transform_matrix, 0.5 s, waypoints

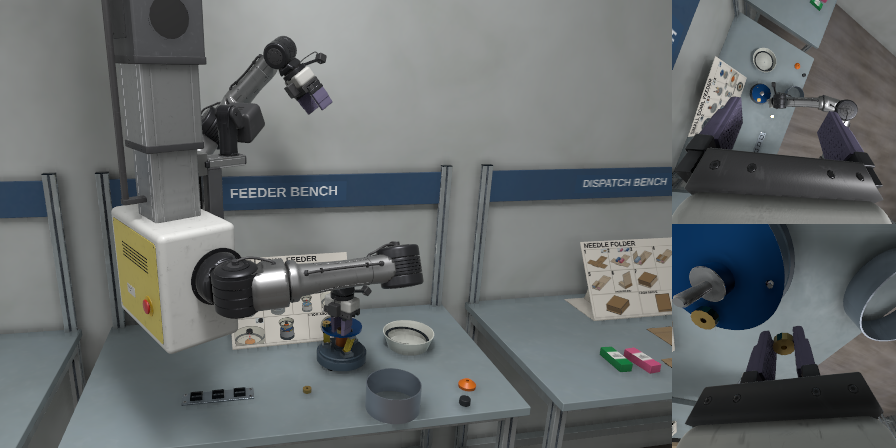R 466 -81 161, -1 0 -100, 22 -98 0, 24. L 470 45 803, 50 -32 -80, -27 -94 20, 94. Base. Camera -470 -1156 922, 62 73 -29, 77 -64 2
right matrix: 0.975 0.222 -0.007 0.466 0.222 -0.975 -0.003 -0.081 -0.008 0.001 -1.000 0.161; gripper: 0.024
left matrix: 0.821 -0.269 0.504 0.470 -0.115 -0.942 -0.316 0.045 0.560 0.202 -0.804 0.803; gripper: 0.094
base: 0.000 0.000 0.000

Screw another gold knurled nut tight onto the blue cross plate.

right matrix: 0.693 0.721 -0.001 0.520 0.721 -0.693 0.000 -0.066 -0.001 -0.001 -1.000 0.171; gripper: 0.000
left matrix: 0.821 -0.270 0.504 0.470 -0.115 -0.942 -0.317 0.045 0.559 0.202 -0.804 0.803
